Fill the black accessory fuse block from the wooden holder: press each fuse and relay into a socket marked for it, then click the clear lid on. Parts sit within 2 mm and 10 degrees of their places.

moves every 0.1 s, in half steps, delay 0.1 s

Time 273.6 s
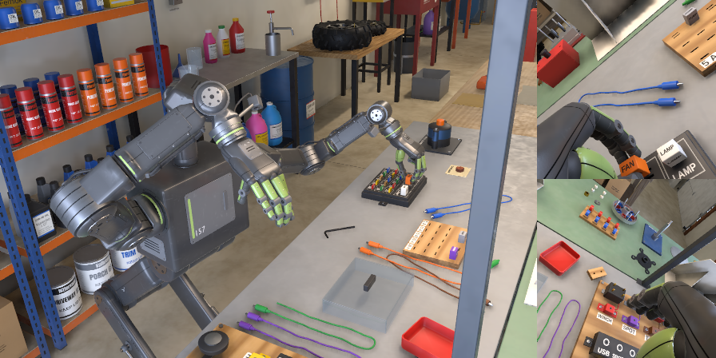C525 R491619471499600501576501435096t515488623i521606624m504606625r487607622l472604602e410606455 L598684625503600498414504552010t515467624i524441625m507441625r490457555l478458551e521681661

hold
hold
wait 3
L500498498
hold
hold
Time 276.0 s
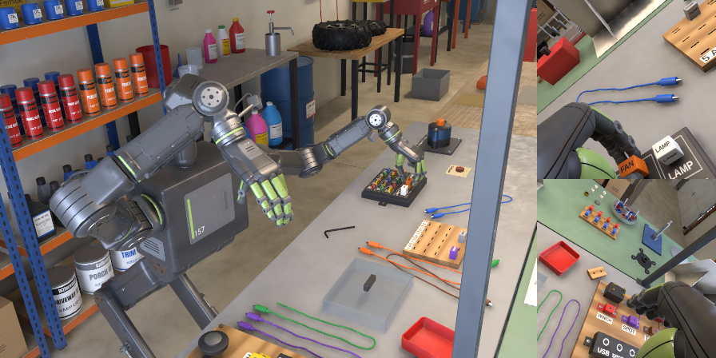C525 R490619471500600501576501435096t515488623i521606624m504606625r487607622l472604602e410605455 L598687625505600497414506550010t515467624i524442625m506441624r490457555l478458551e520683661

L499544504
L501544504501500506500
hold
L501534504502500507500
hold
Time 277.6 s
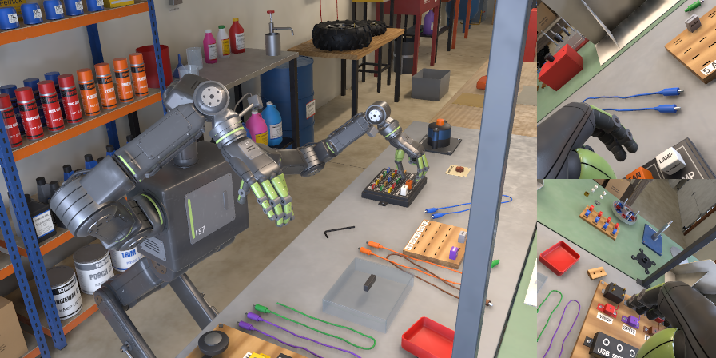C525 R491619471499600501576501435096t515488623i521606624m504606625r487607622l472604602e410606455 L598679620505600496414507551027t514474625i524432625m506433625r490459562l478460557e524677660

L510476391
L509486387502500500500r500500502
L507494386r500500502l501500501
L508496389
L508496389r500501501e527372463
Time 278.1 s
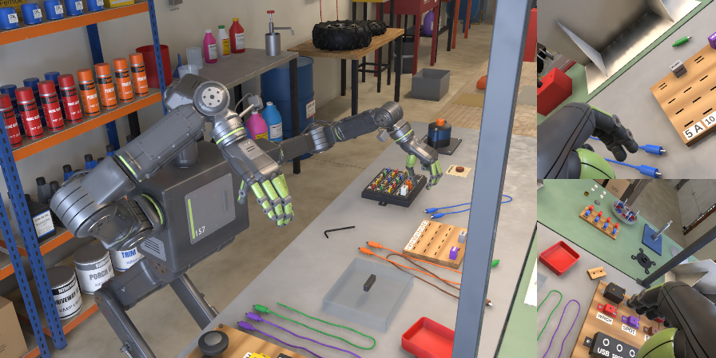C525 R491619471499600501576501435096t515488623i521606624m504606625r487607622l472604602e410606455 L601676591504600497414505551026t514474625i524432625m506433625r490459565l479460559e532650658

L508496389500500500500r500501501l500501501e532382442
L507498384
L510498383
L509498385
L507500384
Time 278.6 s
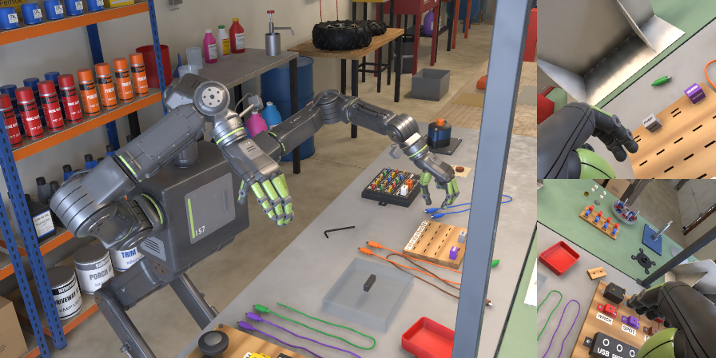C525 R491620471499600501576501435096t515488623i521606624m504606625r487607622l472604602e410605455 L603676561503600498414504551026t514474625i524432625m506433625r490460566l478461560e540623637

L507506386500502500500
L507516393
L504528415
L501536445
L500528475
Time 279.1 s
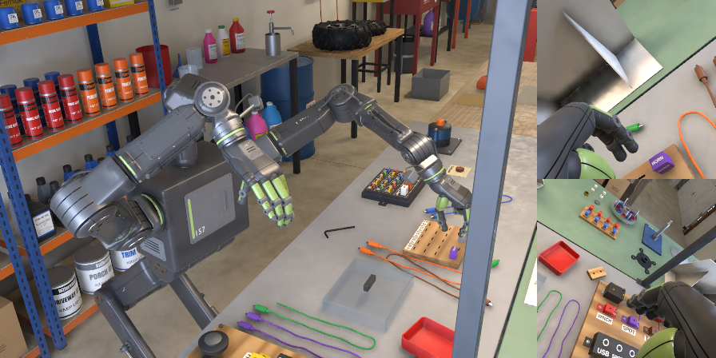C525 R491620470499600501576501435096t515488623i521606624m504606625r487607622l472604602e410605455 L605681535503600499415503552026t514474625i524432625m506433625r490460566l478461560e546618613

L499518494
L498508501
L498502501
hold
hold
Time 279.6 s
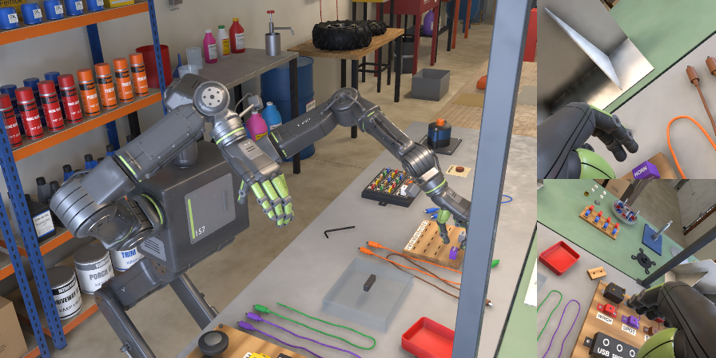C525 R491619471499600501576501435096t515488623i521606624m504606625r487607622l472604602e410605455 L605685533503600498415503552026t514474625i524432625m506433625r490460566l478461560e547618612

L496506499
L496516499
L498520501
L498518501
L498514501
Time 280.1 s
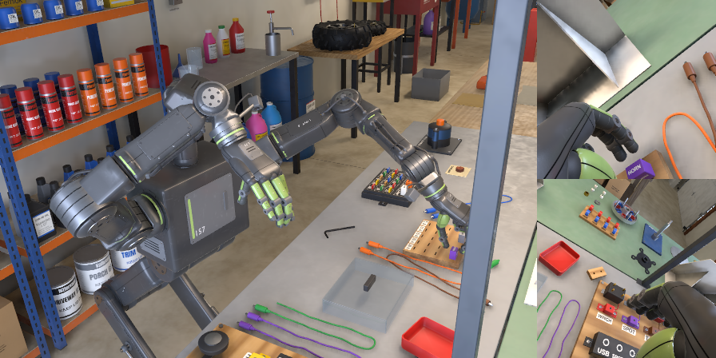C525 R491620471499600501576501435096t515488623i521606624m504606625r487607622l472604602e410605455 L605689533503600498415503552026t514474625i524432625m506433625r490460566l478461560e547619612

L498512500
L498508500
hold
hold
L498498501t501494500i500505500m500504500
hold
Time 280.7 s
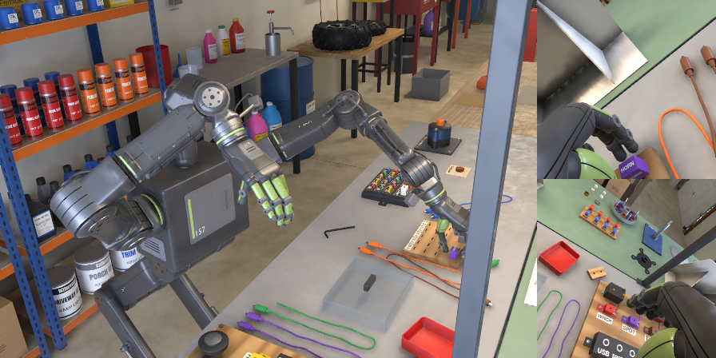C525 R491620471499600501576501435096t515488623i521606624m504606625r487607622l472604602e410605455 L605692533503600498415503552026t515474625i524432625m506433625r490460566l478461560e548620611

Lt500494500i500506500m500504500
Lt500495500i500506500m500505500
Lt500495500i500506500
Lt500499500i500502500m500505500
L498498500t501493498i499503499m500502499
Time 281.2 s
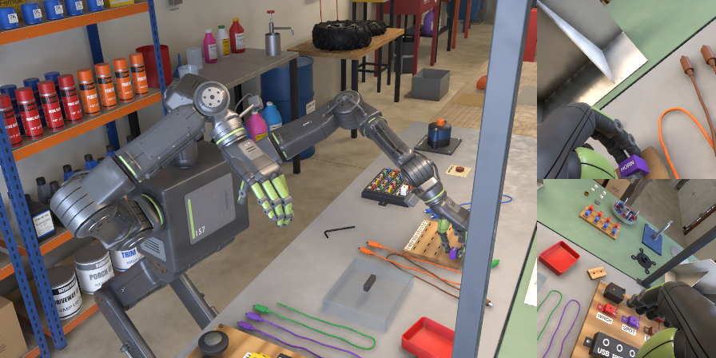C525 R491620471499600501576501435096t515488623i521606624m504606625r487607622l472604602e410605455 L605692533503600498415503552013t515468625i524440626m506439626r490460566l478461560e548620611

Lt501484494i498507497m500505497r500500498l501499498
Lt502476491i498511496m500508496r500500497
Lt502477490m500510495l501500497
Lt503477491i498512495r500500497l501500497
Lm499511495r500500497
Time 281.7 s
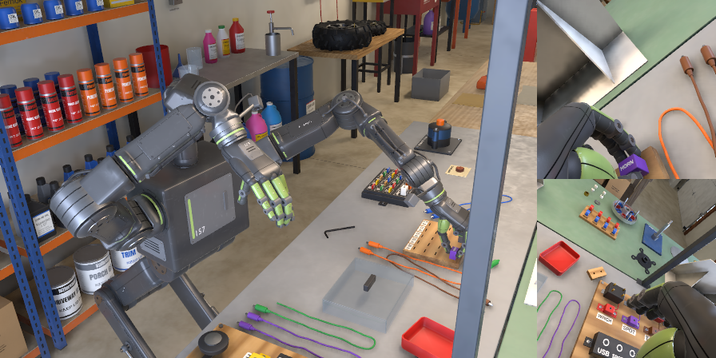C525 R491620471499600501576501435096t515488623i521606624m504606625r487607622l472604602e410605455 L605692533503600498415503552010t515465624i524440626m507439625r490460563l479461557e548620611

Lr500500497l500500498
Li497512496r500500497l500500498
hold
L498496500r500499497l500499498
L498490500
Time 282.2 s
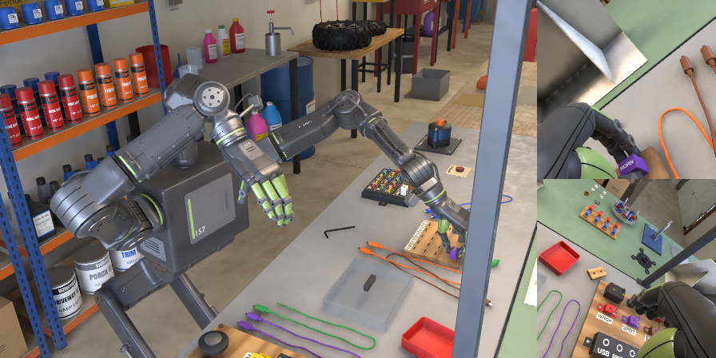C525 R491620471499600501576501435096t515488623i521606624m504606625r487607622l472604602e410605455 L605692533503600498415503552010t515465624i524440626m506440625r490460559l479461554e548620611

L498478501
L498458508r499499499l500499498
L497442522
L496438552500500502500
L495446583r500499499l500499499
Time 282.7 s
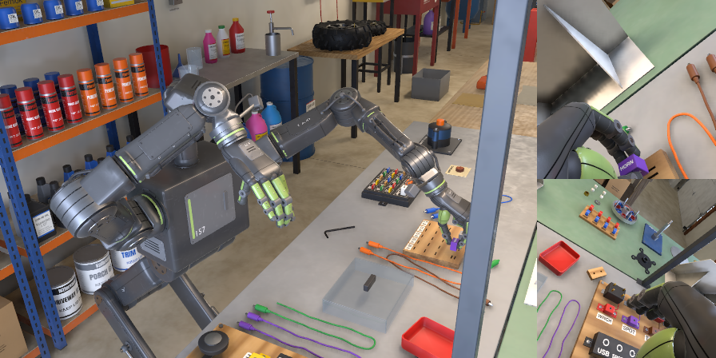C525 R491620470499600501576501435096t515488623i521606624m504606625r487607622l472604602e410605455 L605682536503600498415504552010t515465624i523440626m506440625r490459557l478459551e545618618

L496464604
L496480610
L496490612
L496496610e472564592
L496498610
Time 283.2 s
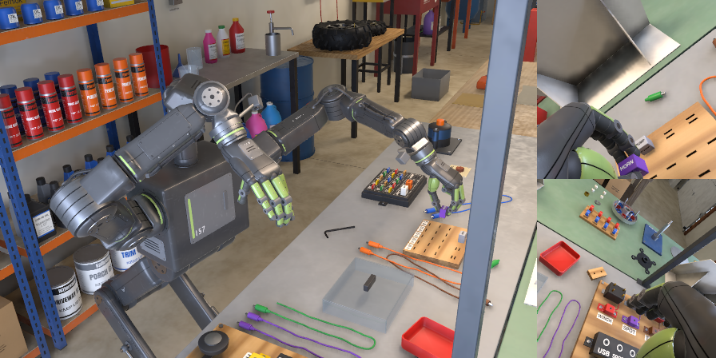C525 R491619471499600501576501435096t515488623i521606624m504606625r487607622l472604602e410605455 L605676564503600498415504552010t515465624i523440626m506440625r490458556l478458551e538628644

L496498610
L494498610
L494498612
L494498610
L496498610501500502500
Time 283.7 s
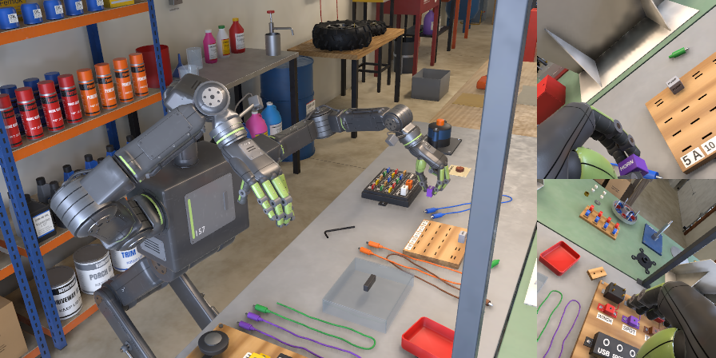C525 R491619471499600501576501435096t515488623i521606624m504606625r487607622l472604602e410606455 L604676594503600497415504552010t515465624i523440626m506440625r490458556l478458551e531656659

L496500612e480582507
L496502612e478566505
L496508612e481550504
L497516606
L496528583
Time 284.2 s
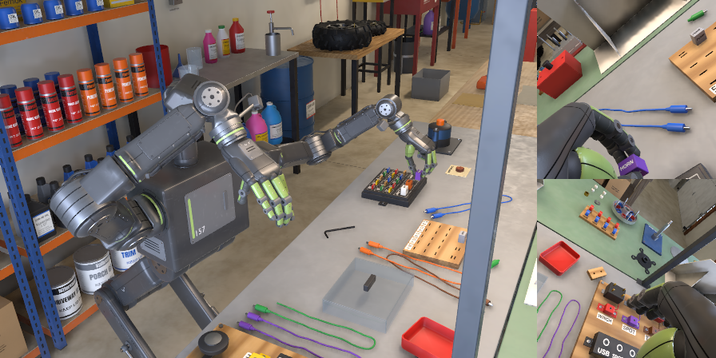C525 R491619471499600501576501435096t515488623i521606624m504606625r487607622l472604602e410605455 L603677624502600497415504552010t515465624i523440626m506440625r490458556l478458551e525674660

L499534557500500500500
L499528529
L500518508t502478492r500499500
L498508500
hold
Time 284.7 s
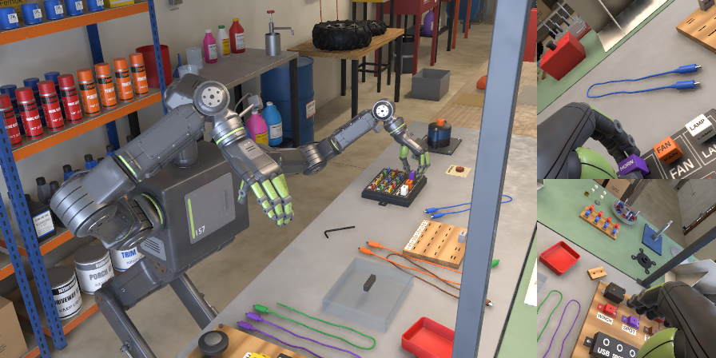C525 R491619471499600501576501435096t515488623i521606624m504606625r487607622l472604602e410606455 L603685634502600497415504552010t515466624i523440626m506440625r490458556l478458551e523680660

hold
hold
L500500498501496496500
L502500499499492494500
L500500498499494494500
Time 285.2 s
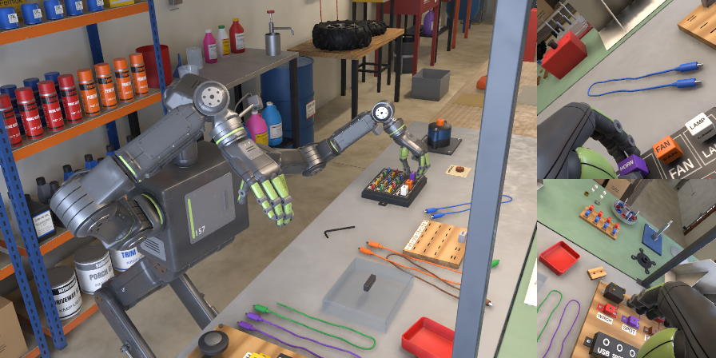C525 R491619471499600501576501435096t515488623i521606624m504606625r487607622l472604602e410605455 L604685634505600497413505550010t515466624i523440626m506440625r490457556l478458551e522681660

L500502498
L498506500500500500500
L498510500
hold
hold
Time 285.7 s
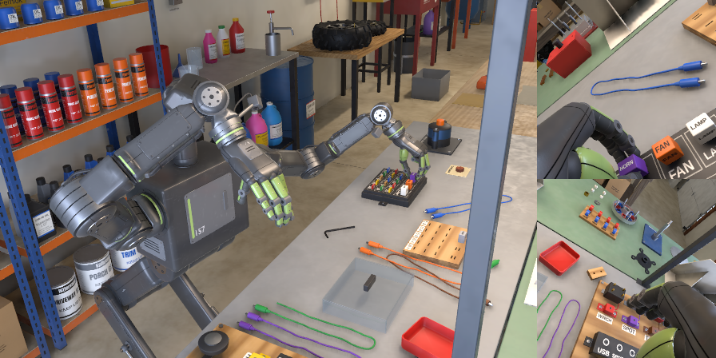C525 R490619471499600501576501435096t515488623i521606624m504606625r487607622l472604602e410605455 L604687634506600497413507549010t514466624i523441626m506440625r490457556l478458551e521683660

hold
L500512500498500501500t504470487i498516494m499514493
L498520501t505468485i498517493m499515492
L500534502499500504500
L501548502501500506500m500515493
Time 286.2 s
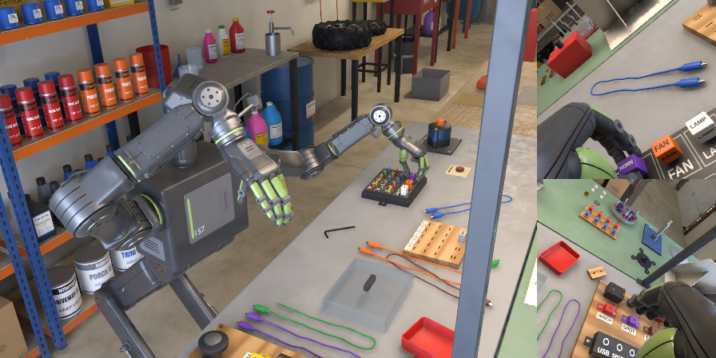C525 R490619471500600501576501435096t515488623i521606624m504606625r487607622l472604602e410605455 L604687634507600496413508549010t515465624i525441625m505440624r490457556l478458551e521683659

L501548504
hold
hold
hold
L500524500501500504500t503475490i496513495m499511495
L498510500501500502500t501491498i499504499m500504499
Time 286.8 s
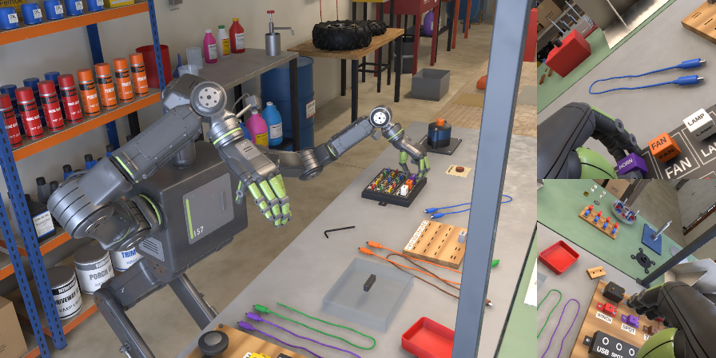C525 R490619470500600501576501435096t515488623i521606624m504606625r487607622l472604602e410605455 L604689634507600496413508549009t515465624i526441625m506440624r490457556l478458551e521684659

L499502498500500500500t500501500i500499500m500499500
L499496498t500503500i501497500m500498500
L499490498t500505500i501495500m500495500
L497480495t500507500i499493500m500493500r500501502l500502504
L499462487m500495501r500502506l500501503
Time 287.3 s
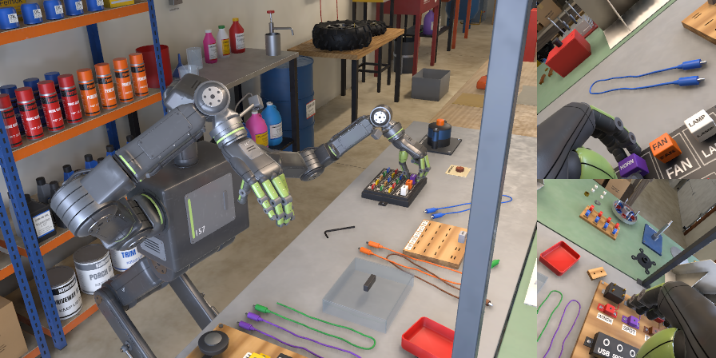C525 R491619471499600501576501435096t515488623i521606624m504606625r487607622l472604602e410605455 L604687634506600496413508549018t515469624i526436626m507435624r490457556l478458551e521683659

L502450476t500503500i498498500m500499501r500501504l501502506
L507452446r500501503l501501502
L511462418r500500502l500500502
L515474403502502500500l500500502e522438503
L514484397r500500502e522424503
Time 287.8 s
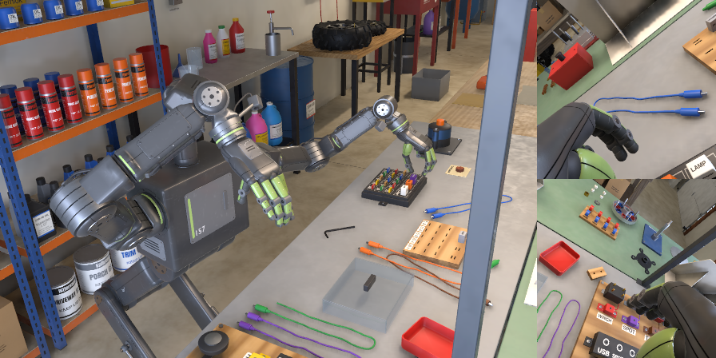C525 R491619471499600501576501435096t515488623i521606624m504606625r487607622l472604602e410605455 L606677621506600496413507549026t515474624i524433626m507433625r490459562l478460556e527671660

L515492395r500500502
L514496397500502500500r500500502l500500502
L514498398r500500502
L514496398
L516496397500500502500r500501501l501501501
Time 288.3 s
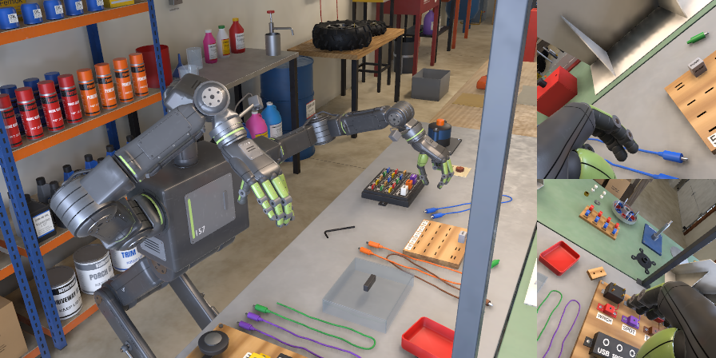C525 R491619471499600501576501435096t515488623i521606624m504606625r487607622l472604602e410605455 L610676593505600498414505551026t515474624i524433626m507433625r490459565l478460559e533642656

L517498395500502502500
L515500393
L515502395500502500500
L514508397
L513518402
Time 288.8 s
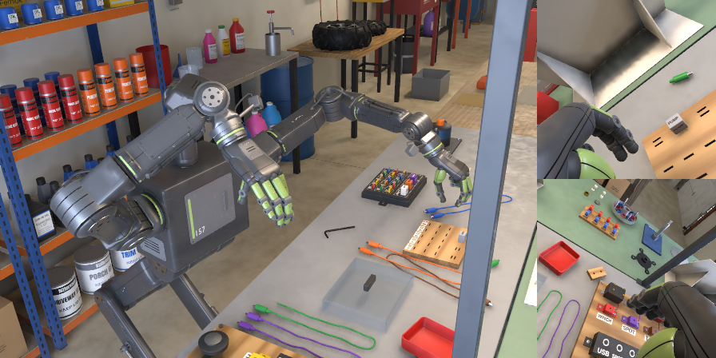C525 R491620471499600501576501435096t515488623i521606624m504606625r487607622l472604602e410605455 L614677566503600499414503552026t515474624i524433626m507433625r490460566l479461560e542621633

L508530424498502500500
L503538451
L501530480
L499518496
L498506500
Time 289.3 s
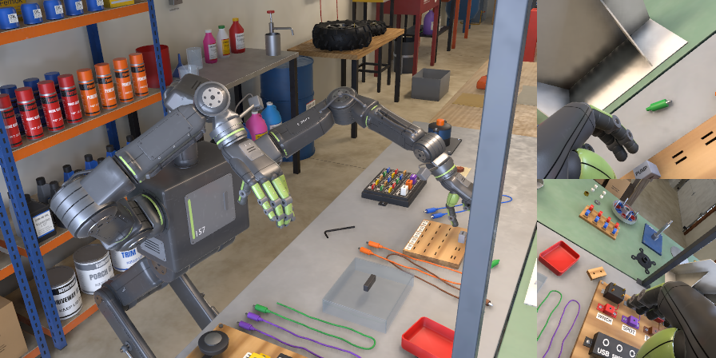C525 R491620471499600501576501435096t515488623i521606624m504606625r487607622l472604602e410605455 L616685551502600498415503552026t515474624i524433626m507433625r490460566l479461560e546621622

hold
hold
hold
L498512501
L498524501
L498522501
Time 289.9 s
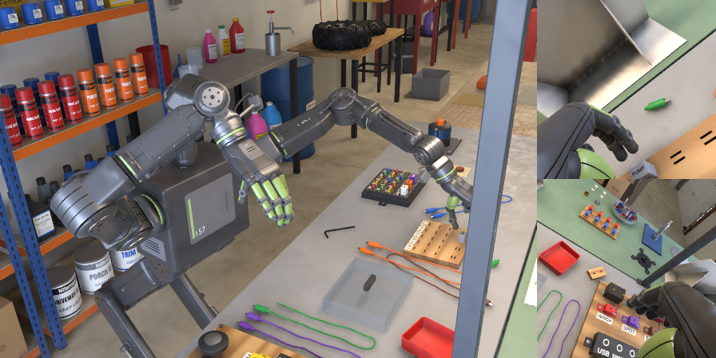C525 R491620471499600501576501435096t515488623i521606624m504606625r487607622l472604602e410605455 L616687551503600498415503553026t515474624i524433626m507433625r490460566l479461560e546622622

L498512500
L496506499
L496504499
L498500500500498498500
hold
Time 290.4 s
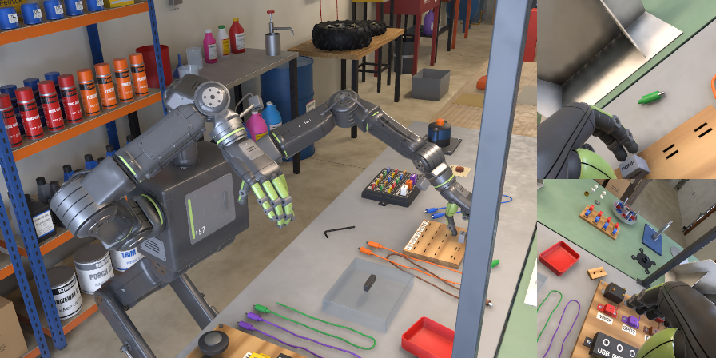C525 R491620471499600501576501435096t515488623i521606624m504606625r487607622l472604602e410605455 L616691551503600498415503553026t515474624i524433626m507433625r490460566l479461560e547623622

L496496499500500500500
Lt500496500i500506500m500505500
hold
Li500506500m500506500
Lt500496501i500506500m500506500
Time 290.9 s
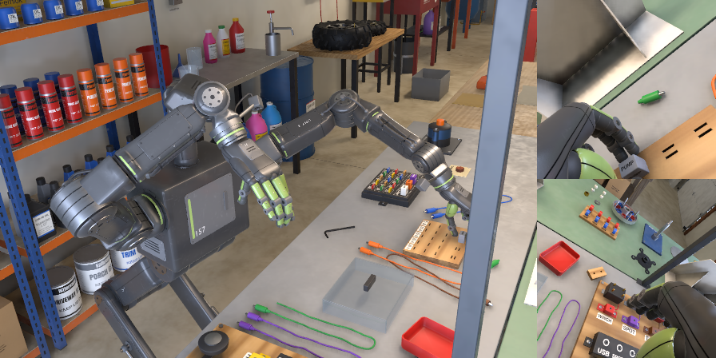C525 R491620471499600501576501435096t515488623i521606624m504606625r487607622l472604602e410605455 L616692551503600498415503552018t515470624i524438626m507437626r490460566l479461560e547623622

L498496500i500506500m500506500
Lt500496500i500507500m500501500
Lt501492497i499504498m499504498l500499499
Lt502483494i498507497m499507496r500500497l500500498
Lt503476491i497511495m499511494l501500497
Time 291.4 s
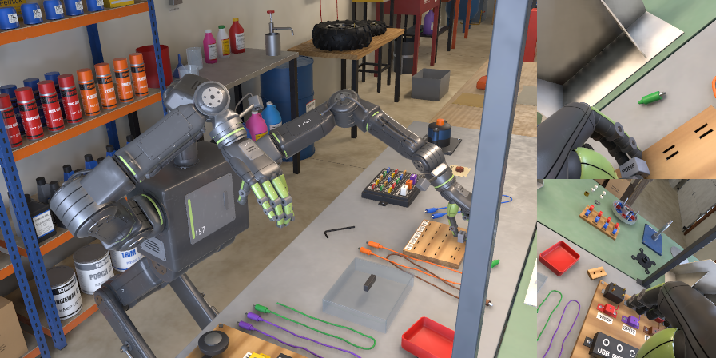C525 R491620471499600501576501435096t515488623i521606624m504606625r487607622l472604602e410605455 L616691551503600498415503552012t515469625i524442626m506441626r490460566l479461559e547623621

Lt502478492r500500497l501500497
Lt502477492i498513495m499512495r500500497
Lr500500497l500500497
Lm500511495r500500497
hold
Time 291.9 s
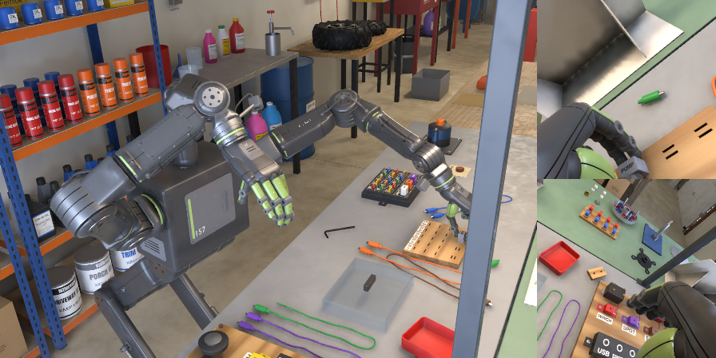C525 R491620471499600501576501435096t515488623i521606624m504606625r487607622l472604602e410605455 L616692551503600498415503552010t515467624i525442626m505442625r490460561l479461555e547623621

Lr500499497l500499498
L496496501
hold
Lr499499499l500499499
hold
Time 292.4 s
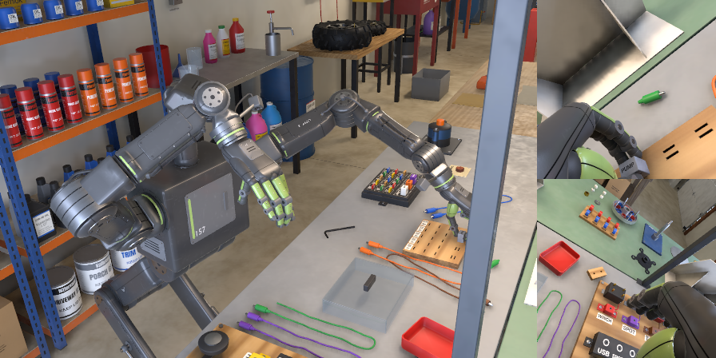C525 R491620471499600501576501435096t515488623i521606624m504606625r487607622l472604602e410605455 L616691551503600498415503552010t515467624i525442626m507442625r490459557l478459552e547623622

hold
L498488500r500499499l500499499
L498478501
L496458509
L495442521
L491438553
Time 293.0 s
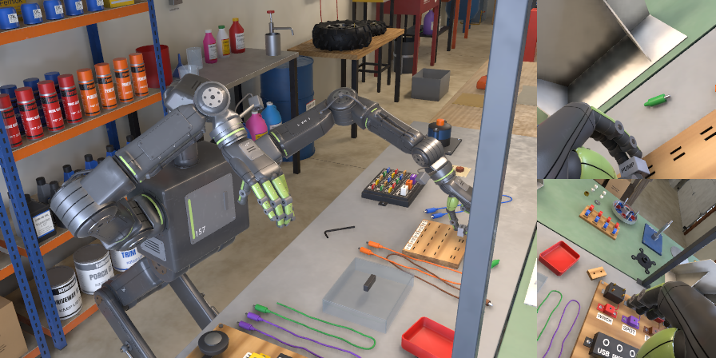C525 R491620471499600501576501435096t515488623i521606624m504606625r487607622l472604602e410605455 L616684554503600498415504552010t515468624i525442626m507442625r490458556l478458551e545621625

L490446586
L489464606
L489480613e470550590
L489492615
L489498613
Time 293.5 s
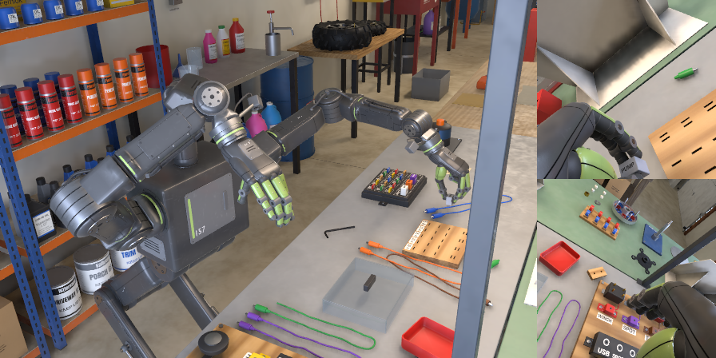C525 R491619471499600501576501435096t515488623i521606624m504606625r487607622l472604602e410605455 L614676578503600498415504552010t515468624i525442626m507442625r490458556l478458551e539627643

L489500613
L488498612501500502500
L488498612t503477491r500499499
L489500613
L489502615e486590505
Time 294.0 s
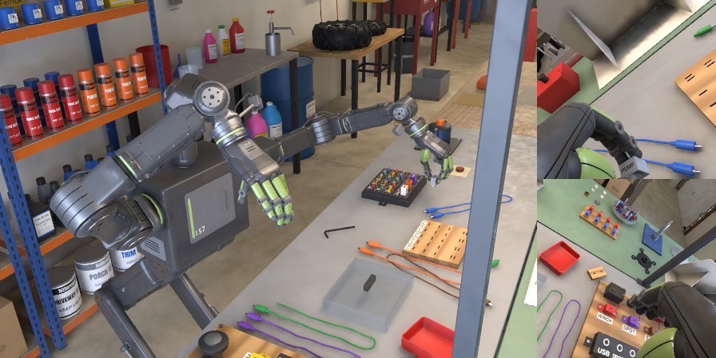C525 R491619471499600501576501435096t515488623i521606624m504606625r487607622l472604602e410605455 L612676611503600497415504552010t515467624i525442626m507442625r490457556l478458551e531659659

L489502615e485564503
L489508617
L490516611
L492528586
L495536556
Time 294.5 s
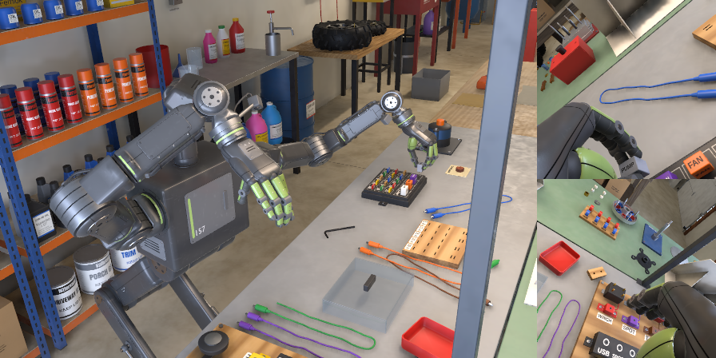C525 R491619471499600501576501435096t515488623i521606624m504606625r487607622l472604602e410605455 L609680639503600497415504552010t515467624i525442626m507442625r490457555l478458551e527673659

L497530530
L498520510
hold
hold
hold
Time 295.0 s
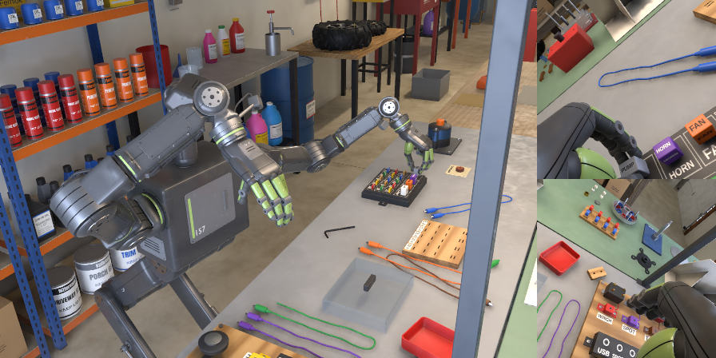C525 R491619471499600501576501435096t515488623i521606624m504606625r487607622l472604602e410605455 L609685643503600498415503552010t515467624i525442626m507442625r490457555l478458551e526676659

L498498500
hold
L500500498502496500500
L502502499504492501500
L502502499504494501500
L500502498
L500506500t504477491i496513495
